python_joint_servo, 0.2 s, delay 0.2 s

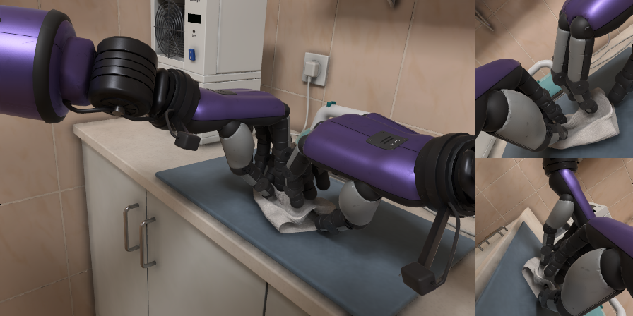R joints -31 123 12 128 140 26 -56, 756 -356 897, 57 12 -81, 57 66 49, 28, tips 26 55 218, 37 109 219, 7 108 219, -22 108 213, -49 112 191. L joints 95 7 -95 85 -142 36 -121, 843 -286 897, 29 -33 -90, -59 68 -44, 0, tips 27 -68 218, 38 -92 221, 7 -92 220, -22 -89 213, -48 -92 192. Torso joints 337. Camera 169 -256 1204, 93 5 -37, 8 -99 7
right.servo_j([-0.550, 2.153, 0.204, 2.233, 2.449, 0.447, -0.976])
right.gripper.move(0.028)
right.move_thumb(0.026, 0.055, 0.218)
right.move_index(0.037, 0.109, 0.219)
right.move_middle(0.007, 0.108, 0.219)
right.move_ring(-0.022, 0.108, 0.213)
right.move_little(-0.049, 0.112, 0.191)
left.servo_j([1.652, 0.116, -1.663, 1.492, -2.483, 0.622, -2.111])
left.gripper.move(0.000)
left.move_thumb(0.027, -0.068, 0.218)
left.move_index(0.038, -0.092, 0.221)
left.move_middle(0.007, -0.092, 0.220)
left.move_ring(-0.022, -0.089, 0.213)
left.move_little(-0.048, -0.092, 0.192)
torso.move(0.337)

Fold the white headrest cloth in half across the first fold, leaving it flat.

right.servo_j([-0.543, 2.171, 0.195, 2.238, 2.471, 0.459, -0.979])
right.gripper.move(0.026)
right.move_thumb(0.027, 0.055, 0.218)
right.move_index(0.037, 0.108, 0.219)
right.move_middle(0.007, 0.109, 0.219)
right.move_ring(-0.022, 0.109, 0.213)
right.move_little(-0.048, 0.113, 0.191)
left.servo_j([1.652, 0.115, -1.664, 1.490, -2.482, 0.621, -2.112])
left.move_thumb(0.029, -0.095, 0.208)
left.move_index(0.035, -0.074, 0.214)
left.move_middle(0.008, -0.086, 0.216)
